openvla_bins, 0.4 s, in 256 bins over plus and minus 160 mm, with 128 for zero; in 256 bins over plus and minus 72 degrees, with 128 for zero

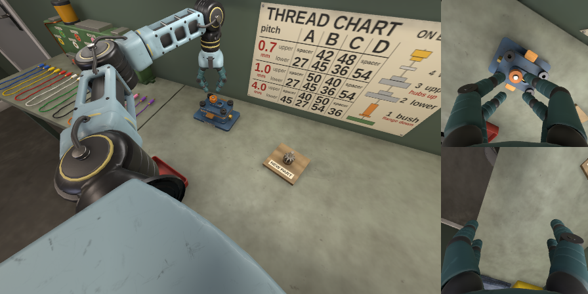R 405 175 169, -1 61 79, -3 -79 61, 112, tips 19 -66 131, 19 66 131, -19 66 131, -19 -66 131. L -32 -234 634, 0 61 79, 100 -1 1, 28, tips 19 22 131, 19 -22 131, -19 -22 131, -19 22 131. Base. Head 47 52. Camera 510, 0 -61 -79

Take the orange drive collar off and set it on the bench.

128 128 128 128 128 128 255 128 128 128 128 128 128 128 128 128 128 128 128 129 145 148 128 128 128 63 128 128 128 128 128 128 128 128 128 128 128 128 128 128 128 128 128
